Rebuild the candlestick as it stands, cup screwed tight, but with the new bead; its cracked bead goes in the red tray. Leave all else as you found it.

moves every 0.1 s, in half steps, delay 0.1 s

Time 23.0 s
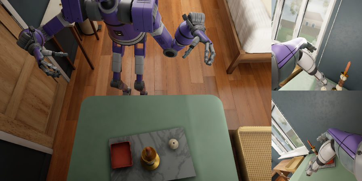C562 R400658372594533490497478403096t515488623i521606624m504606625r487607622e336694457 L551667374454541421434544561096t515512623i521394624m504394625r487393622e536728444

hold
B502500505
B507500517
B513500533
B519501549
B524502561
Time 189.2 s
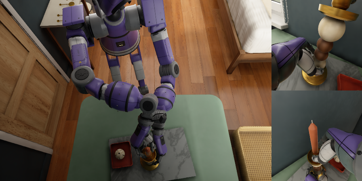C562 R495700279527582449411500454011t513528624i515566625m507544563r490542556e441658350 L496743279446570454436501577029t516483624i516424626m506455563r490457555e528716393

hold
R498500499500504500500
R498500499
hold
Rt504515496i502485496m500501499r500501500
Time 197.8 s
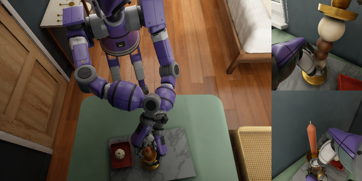C562 R495700280530582450414500449029t515516624i515577626m506543574r490540566e434657347 L497743279446570454436501577034t515487624i516420625m506455563r490457555e528717393

Lt500508500i500491500m500501507r500501505
Li499495500m500501507r500501505
Lt500502500m500500506r500501505
Lm500500504r500501505
Lr500501504
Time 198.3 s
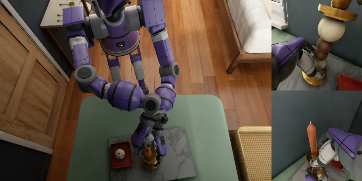C562 R495700280530582450414500449029t515516624i515577626m506543574r490540566e434657347 L497743279446570454436501577045t515494624i515413625m506457573r490459564e528717393

R497492503
R492478512 Lm500500501
R483460524
R470448537
R452448550502500501500 L505494506
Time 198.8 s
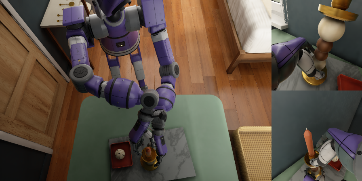C562 R490691286530581450414500449029t515516624i515577626m506543574r490540566e428652346 L497743279445570454436501577045t515494624i515413625m506457574r490460566e528717393

R434462556 L515480513
R424478555e416464496 L529464527
R422488554e414464502 L542450542
R433492545e431460507 L552444559
R451496532e454470507 L554446572
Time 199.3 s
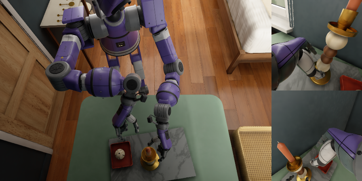C562 R474686298530581450414500448029t515516624i515577626m506543574r490540566e408644345 L505733287446570454436501577045t515494624i515413625m506457574r490460566e537717399

R472498517e476480505 L554450578
R490500507 L549454573
R498502501 L539464559
L527474543
L517484526
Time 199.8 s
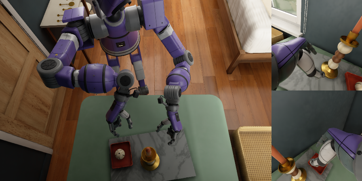C562 R470686300530582451414500449029t515516624i515577626m506543574r490540566e405641346 L516722305446570454436501577045t515494624i515413625m506457574r490460566e551716412

hold
hold
hold
hold
hold
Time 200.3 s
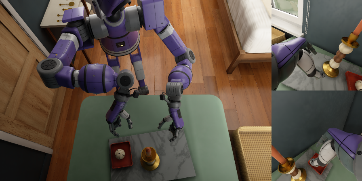C562 R470686300529582451414500449029t515516624i515577626m506543574r490540566e405641346 L517722305446570454436501577045t515494624i515413625m506457574r490460566e552716413

hold
hold
hold
hold
hold
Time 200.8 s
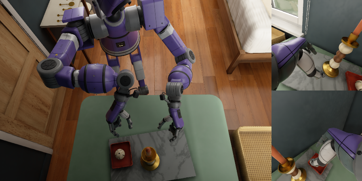C562 R470686300529582451414500449029t515516624i515577626m506543574r490540566e405641346 L517722305446570454436501577045t515494624i515413625m506457574r490460566e552716413

done
